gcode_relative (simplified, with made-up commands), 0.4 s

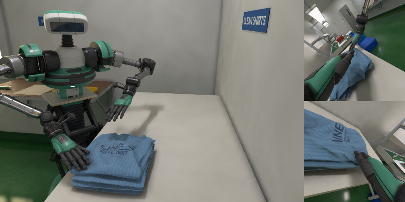R 522 -214 24, 12 12 -99, 98 13 13, 30, tips 56 104 74, 27 144 96, 4 153 102, -18 145 98, -39 123 85. L 439 62 116, 10 -20 -98, -45 87 -22, 28, tips 55 -104 74, 26 -140 101, 4 -154 102, -18 -145 98, -40 -123 85. Base. Camera 1367 -512 589, -72 62 -32, 65 76 0

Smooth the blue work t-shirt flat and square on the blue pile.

T1 G91 G1 X0.0 Y0.0 Z0.0 A0.0 B0.0 C0.0 S28.9
T2 G91 G1 X57.7 Y-23.1 Z6.3 A-0.8 B-0.1 C6.3 S28.5
